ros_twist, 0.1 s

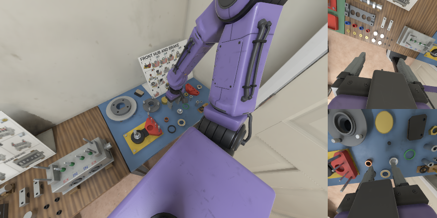R 336 -379 114, 0 1 -100, -13 -99 -1, 50. L 420 429 379, 0 0 -100, 0 -100 0, 94. Base. Head -46 56. Camera 99 -51 659, 39 -40 -83, -72 -70 0

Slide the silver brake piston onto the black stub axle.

right_twist: {linear: {x: -0.060, y: -0.086, z: -0.093}, angular: {x: 0.00, y: -0.01, z: -0.06}}
right_gripper: {position: 0.050}
left_twist: {linear: {x: 0.000, y: 0.000, z: 0.000}, angular: {x: 0.00, y: 0.00, z: 0.00}}
left_gripper: {position: 0.094}
cmd_vel: {linear: {x: 0.000, y: 0.000}, angular: {z: 0.00}}
head: {pan: 0.00, tilt: 0.00}
